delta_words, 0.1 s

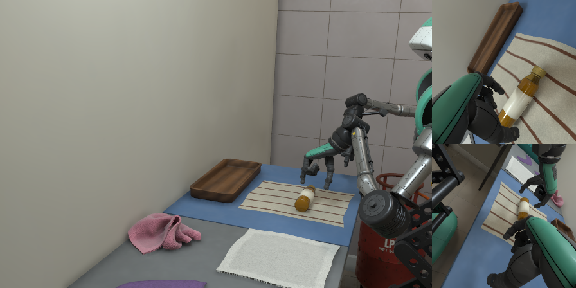R 480 489 1596, 0 100 -2, -48 -1 -88, 47, tips 15 4 124, 16 87 125, 6 44 75, -10 40 66, -21 39 60. L 320 502 1392, -13 98 -18, 78 -1 -62, 43, tips 15 -8 125, 16 -89 125, 6 -44 75, -10 -40 66, -22 -39 60. Base. Camera 584, 0 26 96, 100 -2 0

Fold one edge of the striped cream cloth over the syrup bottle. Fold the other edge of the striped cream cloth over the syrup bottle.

R left 5 down 3 near 20 tipaway 0 close 17t500513500i500488500m500500500r500500500l500500500 L right 8 up 1 near 17 tipaway 1 cw 9 tipright 1 close 19t500487500i500513500m500500500r500500500l500500500 B500500500
